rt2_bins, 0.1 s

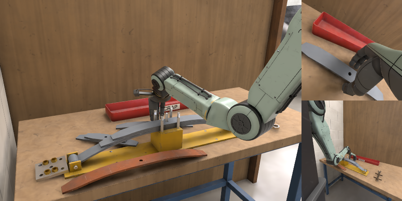R 664 -210 27, 1 -2 -100, 62 -78 2, 60, tips 19 17 148, 27 95 150, 5 96 150, -16 96 146. Base. Camera 85 653 516, 53 -77 -35, -82 -57 0

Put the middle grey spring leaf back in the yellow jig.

0 128 128 127 128 128 128 140 128 129 128 128 127 128 128 127 128 128 127 128 128 128 128
